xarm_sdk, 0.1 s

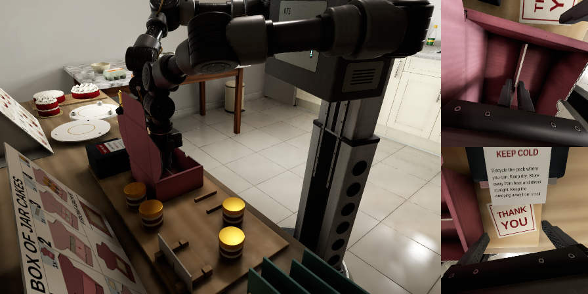R 551 -218 72, 0 0 -100, 47 -88 0, 110. L 528 -38 58, 0 0 -100, -95 -30 0, 13. Base. Camera 626 727 528, -31 -83 -46, -94 34 1
right.set_servo_cartesian([551.0, -218.5, 72.0, 179.9, 0.1, 27.9])
right.set_gripper_position(850)
left.set_servo_cartesian([528.3, -37.5, 57.8, -179.9, -0.1, -72.3])
left.set_gripper_position(101)
base.move(0.0, 0.0, 0.0)

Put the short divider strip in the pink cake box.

right.set_servo_cartesian([550.8, -218.5, 71.9, 179.9, 0.1, 27.9])
left.set_servo_cartesian([528.0, -37.5, 57.8, -179.8, -0.1, -72.4])
